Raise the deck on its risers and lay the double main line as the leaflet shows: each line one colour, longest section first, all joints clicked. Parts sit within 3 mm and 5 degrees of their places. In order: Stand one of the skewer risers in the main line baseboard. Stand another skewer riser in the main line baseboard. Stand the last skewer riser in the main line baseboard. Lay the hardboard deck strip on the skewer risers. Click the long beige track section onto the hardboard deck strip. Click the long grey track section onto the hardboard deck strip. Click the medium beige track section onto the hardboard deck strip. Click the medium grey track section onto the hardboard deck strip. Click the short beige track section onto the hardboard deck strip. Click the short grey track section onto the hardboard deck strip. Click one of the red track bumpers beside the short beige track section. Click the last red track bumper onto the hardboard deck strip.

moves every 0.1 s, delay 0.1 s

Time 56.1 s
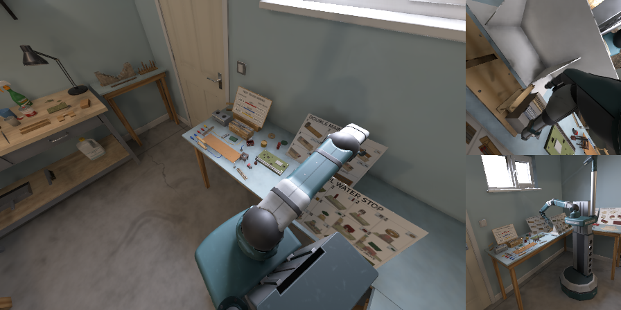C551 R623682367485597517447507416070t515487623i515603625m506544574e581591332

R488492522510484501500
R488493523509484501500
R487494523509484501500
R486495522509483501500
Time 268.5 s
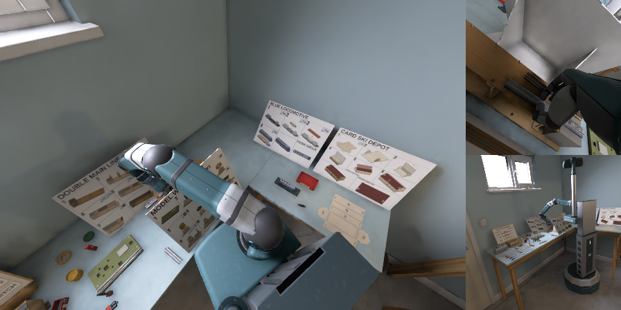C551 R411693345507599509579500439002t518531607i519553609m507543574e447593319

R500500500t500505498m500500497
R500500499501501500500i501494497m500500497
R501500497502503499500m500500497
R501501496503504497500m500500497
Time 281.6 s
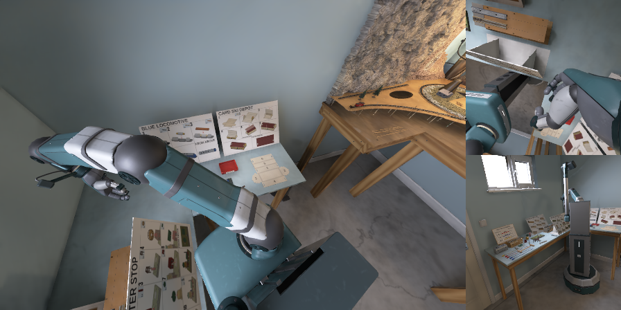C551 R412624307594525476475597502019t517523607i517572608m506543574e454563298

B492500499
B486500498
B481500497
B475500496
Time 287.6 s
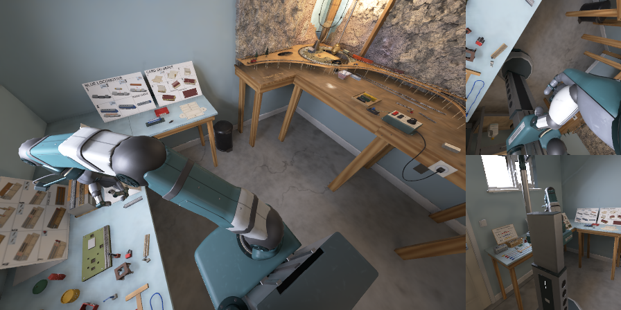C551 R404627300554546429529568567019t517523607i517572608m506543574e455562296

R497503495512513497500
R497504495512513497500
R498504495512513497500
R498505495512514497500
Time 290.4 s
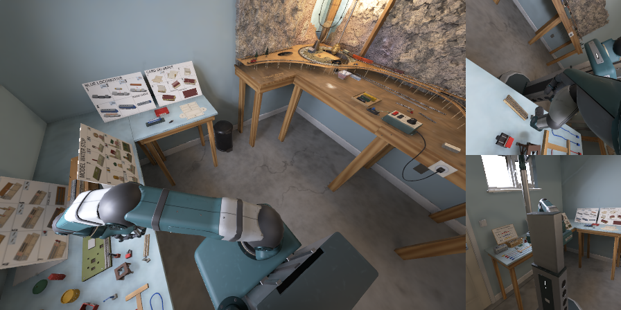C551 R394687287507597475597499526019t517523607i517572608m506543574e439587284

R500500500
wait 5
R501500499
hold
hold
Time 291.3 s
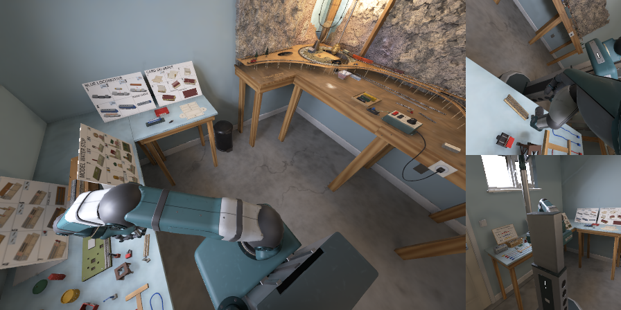C551 R394687287507597476597500526019t517523607i517572608m506543574e439587284

hold
R502507499
R504516497501501501500
R505524496
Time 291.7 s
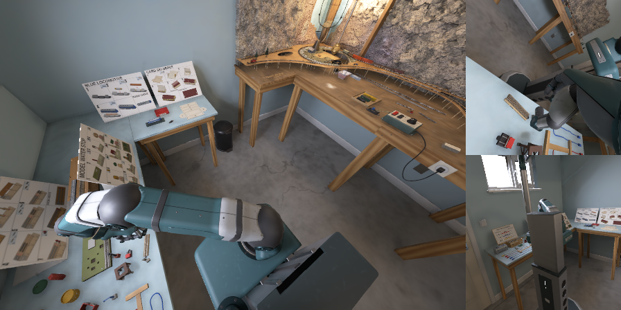C551 R395689287507597476597500526019t517523607i517572608m506543574e438588284

R504528497
R503531498501500500500
R502531499
R501530499
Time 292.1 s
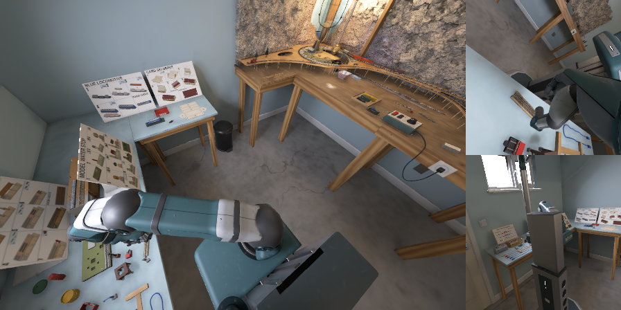C551 R397703286506597477597500525019t517523607i517572608m506543574e436596283

R500528500
R500523500
R500518500
R501511500
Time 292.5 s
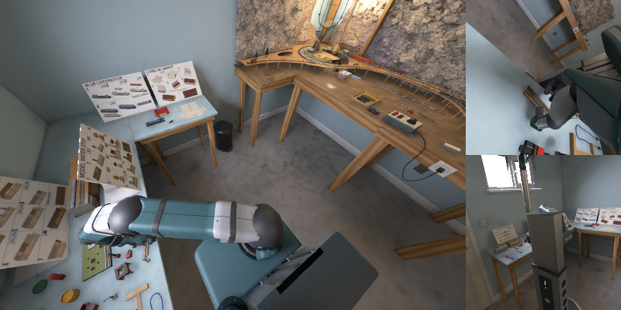C551 R397713285506597477597500525019t517523607i517572608m506543574e435603283

R500506500
hold
hold
R500500501t500503500i500496501
hold
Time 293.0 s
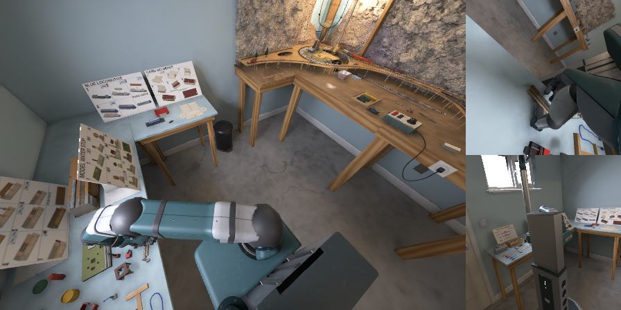C551 R396715285506597477597500525019t517523607i517572607m506543574e434606283

R500499500i500495501
R500500500t501503499i501495500
Rt501503500i501495500
Ri501495500
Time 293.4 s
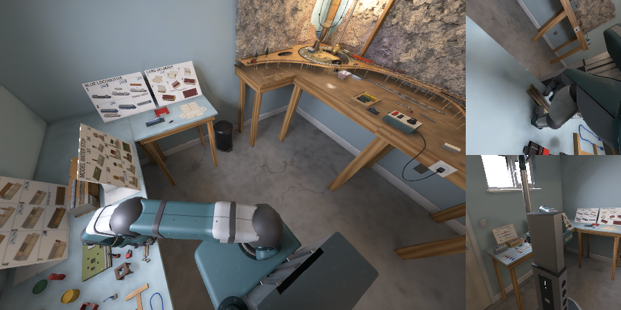C551 R396715285506597477597500525014t517526606i517566608m506543574e434605283

Rt500502500i500495500
Rt500503500i500495500
Rt500500499i500499499
Rt500502498i500497498m500500498
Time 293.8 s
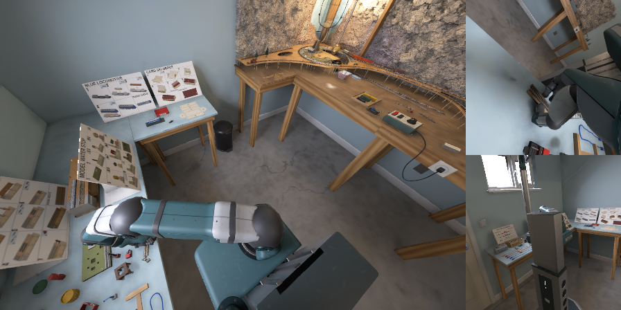C551 R396715285506597477597500525009t517528607i518561608m506543574e434605283

Rm500500497
Rt500504499i500496499m500500497
Ri501495499m500500497
Rt500502499i500497499m500500497
Ri501496498m500500497
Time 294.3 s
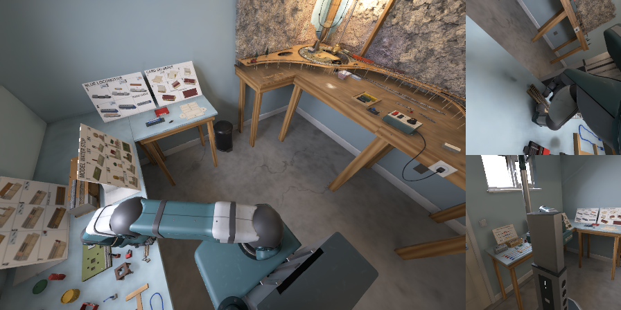C551 R396715285506597477597500525008t517529607i518562608m507543571e434605283

Rt500503498i501495498m500500497
R501498500t500502498m500500497
R501495501t500503498m500500497
R500492501t500502499
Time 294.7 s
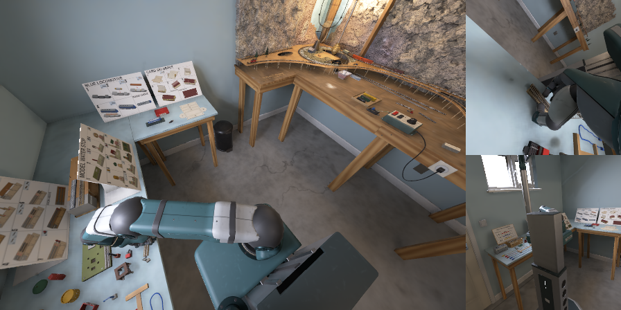C551 R397714285506597477597500525008t518529607i518562608m507543567e434605283

R500489500t500500499i501496498m500501499
R500483500m500501501
R500476500500500500500
R500466500i500497499m500500502
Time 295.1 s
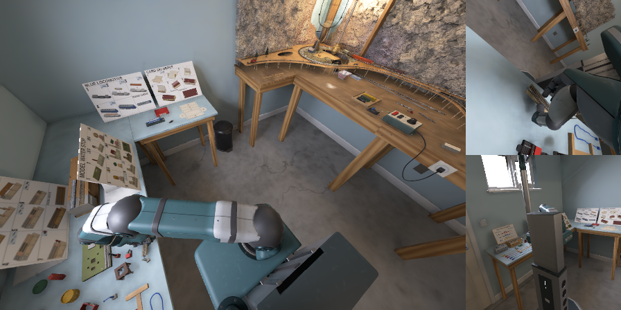C551 R397708285506597477597500525009t518529607i518562608m507544566e436598283

R500458500
R500451500
R501446500t499502499
R501444500
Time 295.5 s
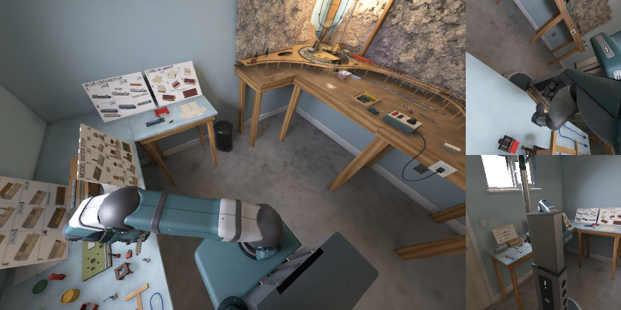C551 R396692285505597477597500525009t518529606i518562608m507544567e438588283

R501444500t500503499i501496498m500500499
R501445500m500500498
R501444501t500504498i501495497m500500497
R502444501i501494497
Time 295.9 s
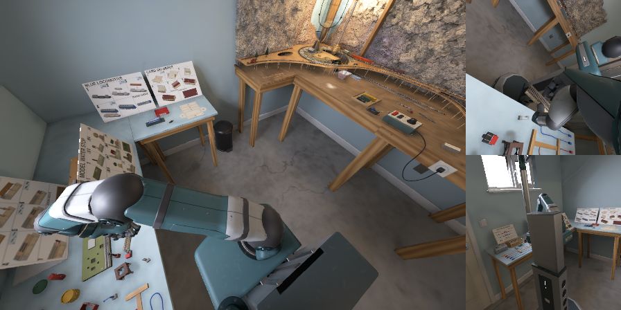C551 R397666285505597477597500525008t518529607i518562608m507544566e447570283

R503444500m500501498
R504445500
R506445501m500501499
R510446501
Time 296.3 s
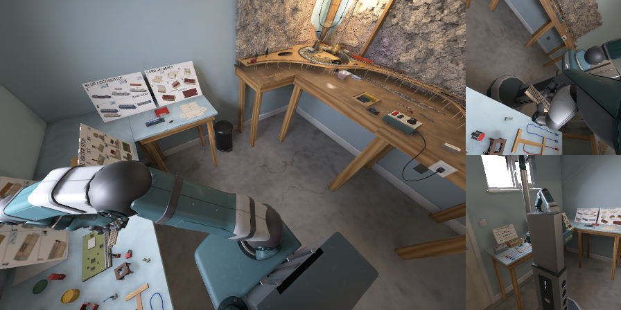C551 R398642286505597477597500525009t518529607i518562608m507545564e454560282

R516448501
R525453501500501500500
R535460502
R545475502500501499500
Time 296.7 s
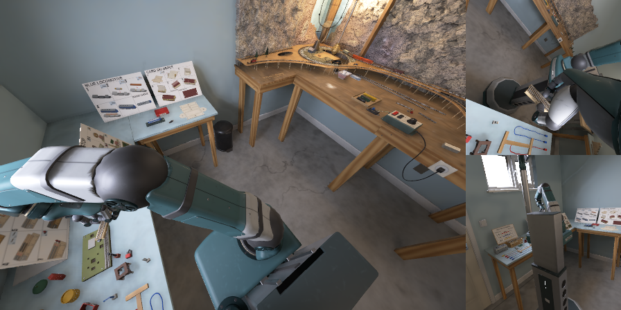C551 R405622286505597477597501524009t518529607i518562608m507545563e463551282

R550491502500501499500
R545512501500501499500
R535528501500501499500
R519536500
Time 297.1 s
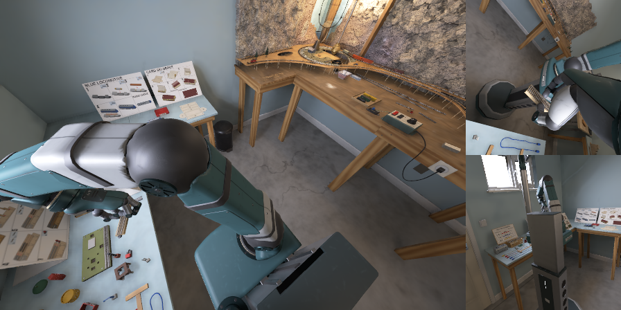C551 R424618286504597477597501523009t518529607i518562608m507545563e479540282

R507536500
R502531499
R501524500
R500513500i501495498m500500499
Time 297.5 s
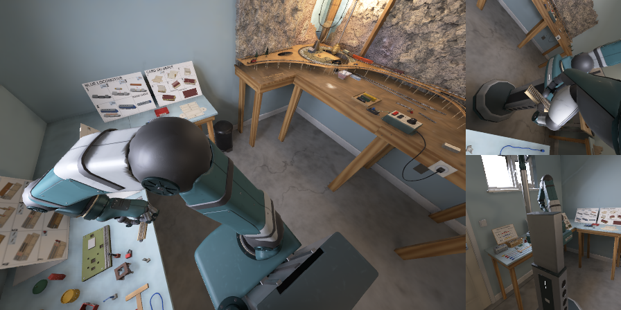C551 R429632286506597477597500522009t518529607i518562608m507545563e479540282

Rt499501498i500496498m500499500
Ri500497498m500499502
Rm500499503
Rm500499503
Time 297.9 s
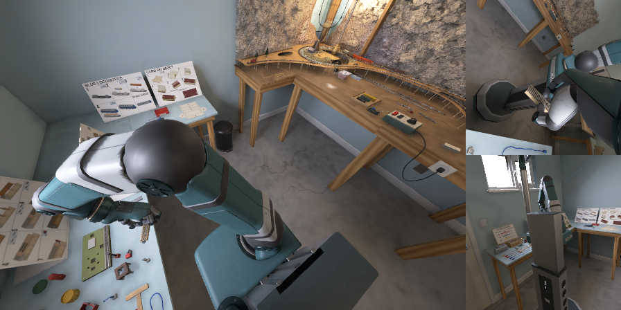C551 R429636286505597477597500522009t517529607i518562608m507544564e477541282

Rt500501499m500500503 B503500501
B509500503
B516500505
B523500506
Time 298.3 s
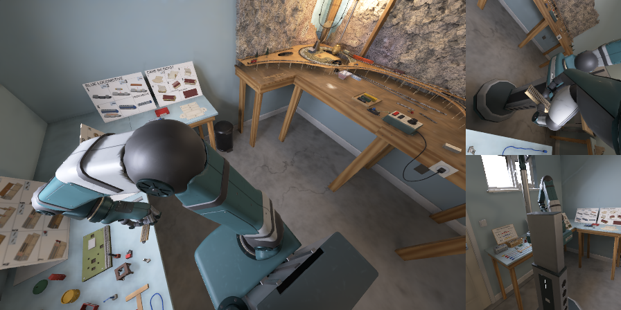C551 R429636287505597477597500522009t517529607i518562608m507544567e477541283

B530500508
B536500510
B542500511
B548501512
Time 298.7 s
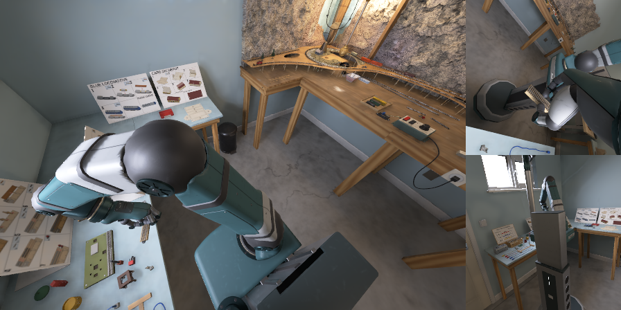C551 R429636286505597477597500522009t517529607i518562608m507544567e477541282

B553501514
B557501514
B561501514
B566501516
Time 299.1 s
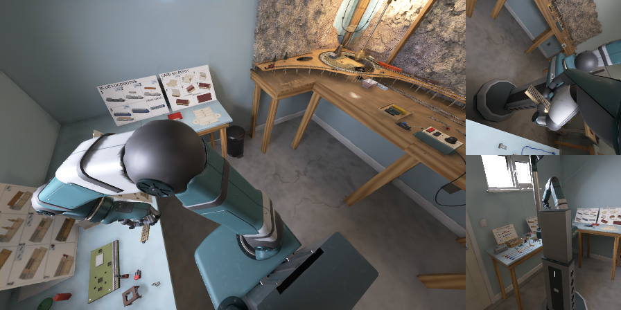C551 R429636286505597477597500522009t517529607i518562608m507544567e477541282

B569501517
B571501518
B572501519
B573501519
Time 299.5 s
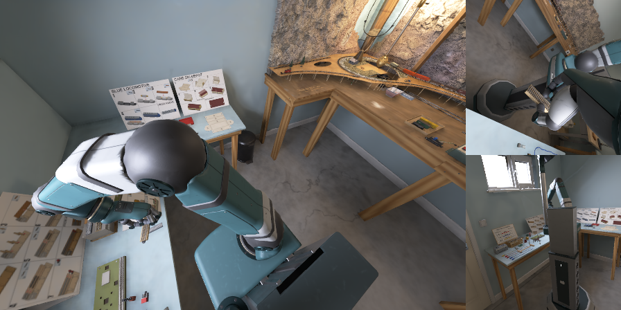C551 R429636286505597477597500522009t517529607i518562608m507544567e475541285

B574501519
B574501519
B574501518
B572501518
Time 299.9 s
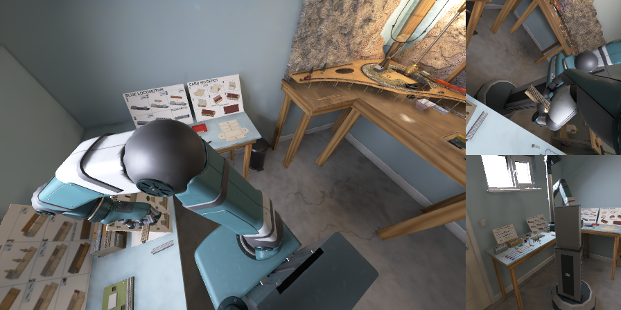C551 R429636286505597477597500522009t517529607i518562608m507544567e477541282

B570501518
B567501517
B564501516
B560501515
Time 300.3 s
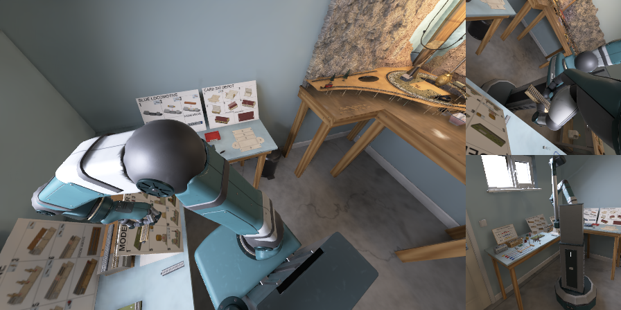C551 R429636286505597477597500522009t517529607i518562608m507544567e477541282

B555501514
R501500499 B551501513
B545501511
B540501509
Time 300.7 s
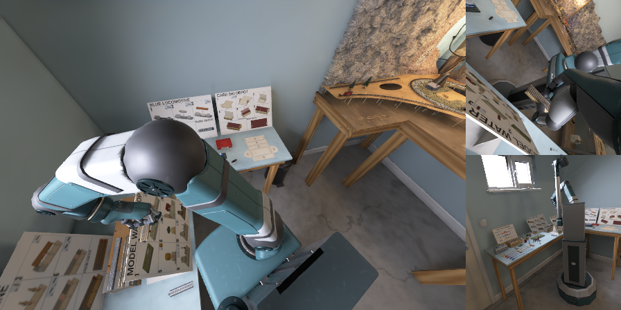C551 R429636286505597477597500522009t517529607i518562608m507544567e476541284

B534501507
B527501506
B520501504
B514500502
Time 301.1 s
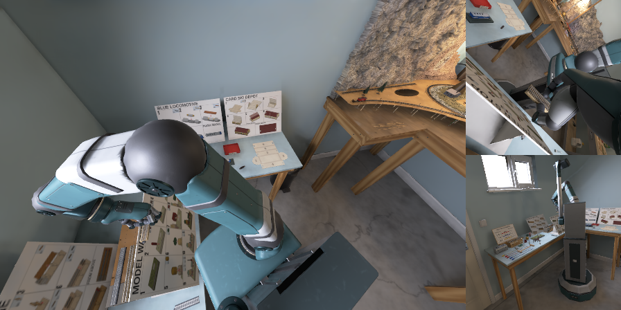C551 R429636286505597477597500522009t517529607i518562608m507544567e478541282

B508500501
hold
hold
R500498499 B500500500
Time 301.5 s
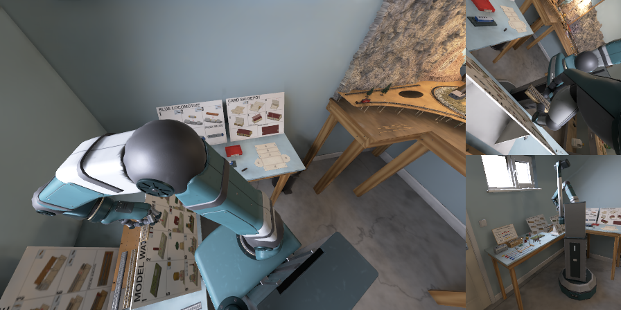C551 R429636286505597477597500522009t517529607i518562608m507544567e477541282

R496491500
R491484501
R479483501
R467487501501501500500
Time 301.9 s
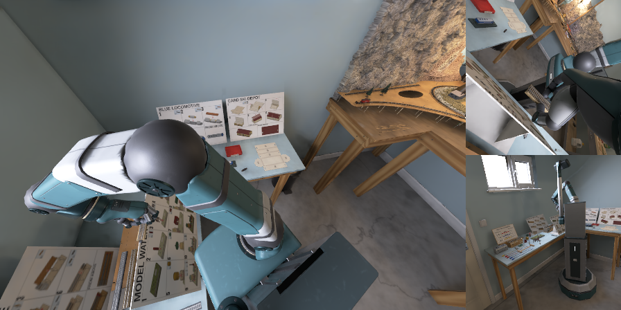C551 R426631286505597477597500522009t517529607i518562608m507544567e476542282

R457497501t499501499i501496499
R453508501501500501500t499502499
R455521501i501495498m500500499
R460531502501501501500t500503499m500500498
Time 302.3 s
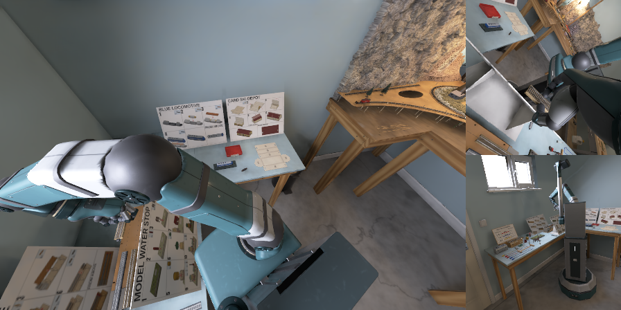C551 R408631287505598478598500522009t517529607i518562608m507544567e461553283

R468539502t500503498i501494497m500500497
R474545501t500504498m500500497
R481548501
R486550501m500501498
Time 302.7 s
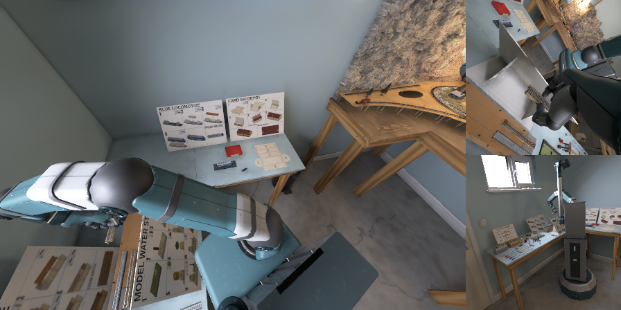C551 R395648287505598479598499521008t517529607i518562608m507544564e448568283

R490551501
R492550500
R495546500
R497541500
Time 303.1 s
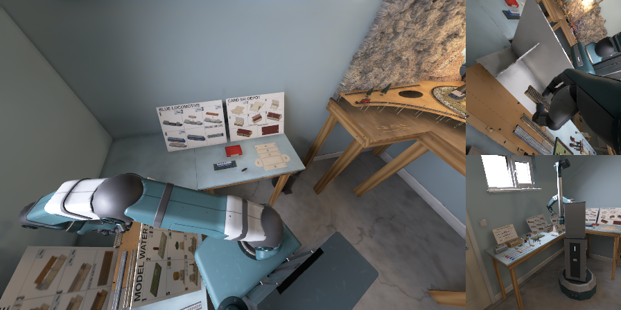C551 R391670288505598479598500521009t517529607i518562608m507545563e441581284

R499533501
R500527500t500503498
R500520500501501501500t500502498i501495498
R500514500t500501498i500497498m500499501
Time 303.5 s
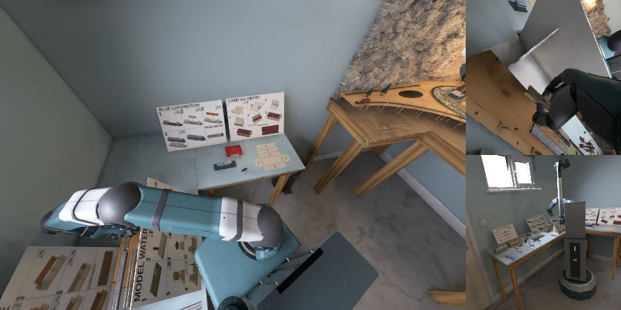C551 R390682288505598479598500521009t517529607i518562608m507545563e439587284

R500507500500500501500m500499503
Rm500499504
hold
hold
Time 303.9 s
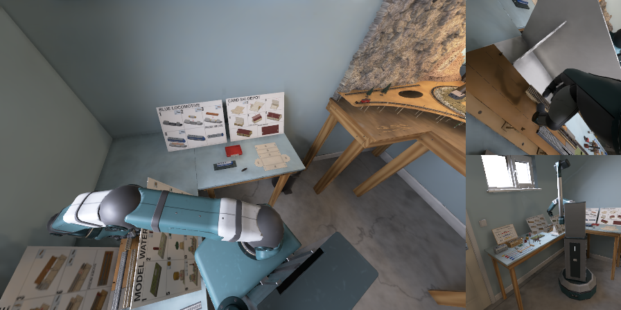C551 R390686288504598480598501521009t517529607i518562608m507544565e438589284

R501503506499501500500
R503507511
R503511512499502500500
R502513509
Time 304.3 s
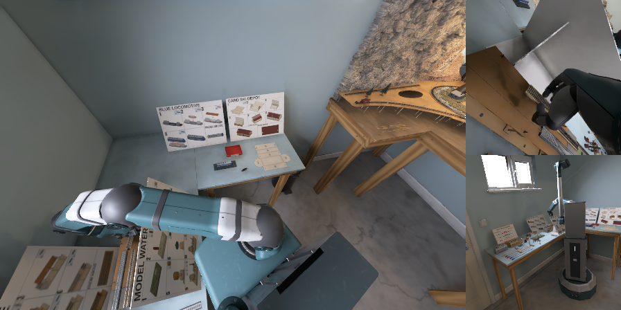C551 R391688290503598479598501519009t517529607i518562608m507544567e438590286

R501513505
R501512502
R501509501500500500500
R500505500
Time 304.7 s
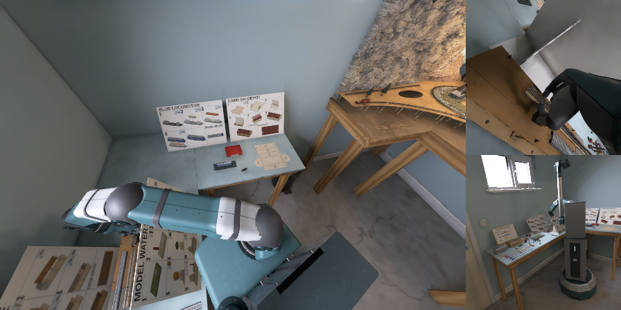C551 R392693292503598478598501518009t517529607i518562608m507544567e437593287

hold
hold
Rm500500501
hold
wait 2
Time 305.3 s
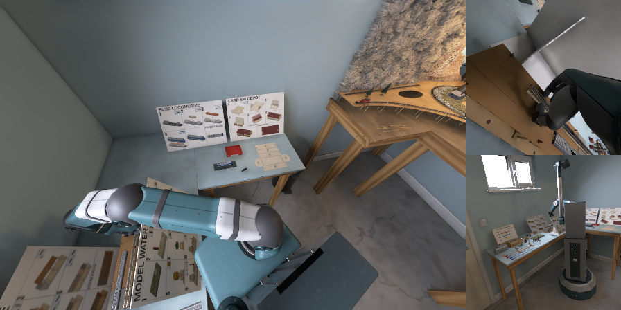C551 R391694292503598478598501518009t517529606i518562608m507544568e437594287

hold
R500501501
hold
Ri501496499
Rm500500499
Rt500502499i501495498
Rt500503499m500500497
R501501499499499499500i501494498
R501501498m500500497
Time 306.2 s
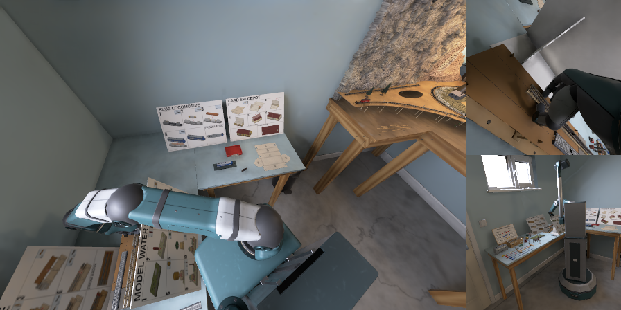C551 R391694293503598478598501518008t518529607i518562608m507544566e437594287

R502501496500499499500t499503498m500501498
R502501496
R501501496501500500500
R501501497
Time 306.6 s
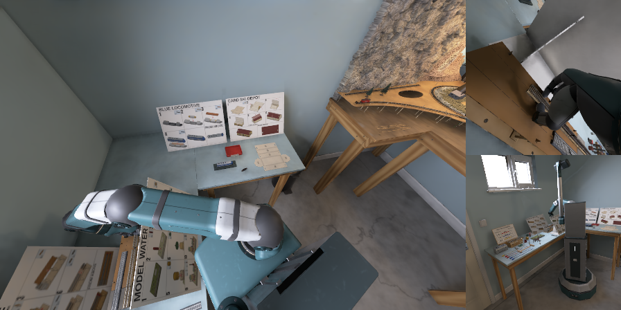C551 R392694291504597478598500520009t517530607i518562608m507545563e437594287

R501501497
R501501497
R501501497
R501501497501500500500
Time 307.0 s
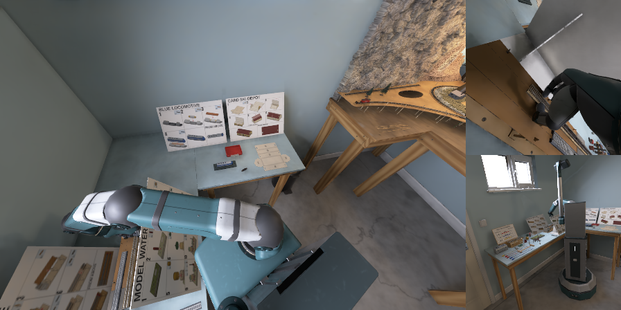C551 R392694290504598479598500519009t518530607i518562608m507545563e437594286

hold
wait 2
R500500500500500500500
hold
hold
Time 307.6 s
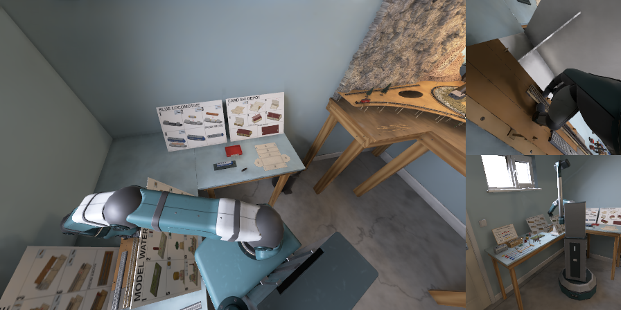C551 R392694290504598480598500519009t517530607i518562608m507545563e437593285

hold
R500500500
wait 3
Rt500502499i501495498
Rt500501500i500499500
Rt500499500i500501500
Rt500496501i500504500
Rt499495500i499505500
Rt499497500i499505500m500499502
Rt500500499i499502500m500499505
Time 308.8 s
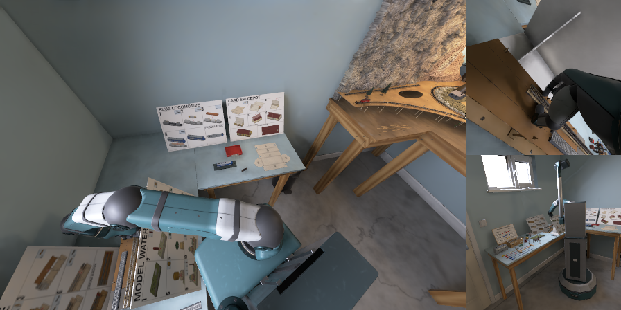C551 R392694290504598480598500519015t517526607i518566608m507545563e437593285

Rm500498507
Rm500499507
Rm500500506
hold
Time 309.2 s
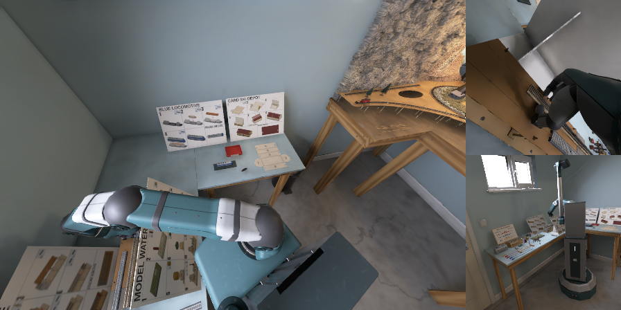C551 R392694290504598480598500519014t517526607i517568608m507543572e437593285

hold
R501497500t499493500i499507499
R501493500t498490501i499510499
R501488500
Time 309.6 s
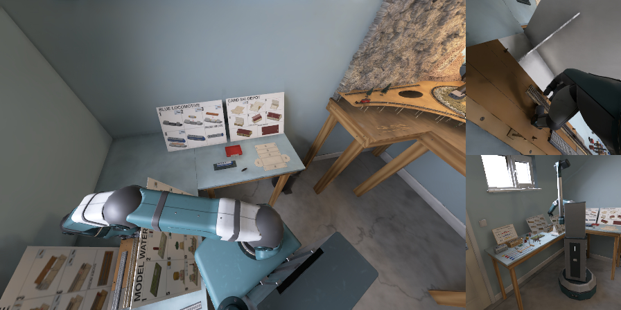C551 R392693290504598480598500519019t517523607i517571608m507544574e437593285

R500484500t499495500
R499480501
R498476501499499500500t501499499
R496469504498499501500
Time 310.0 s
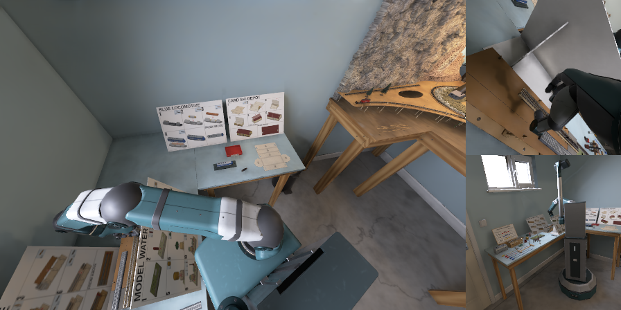C551 R392685290504598479598500520029t516516607i516577607m507544574e439587285

R492462508498499502500m500500501
R486457514496498503500
R481456519494496504500
R478459526493495506500
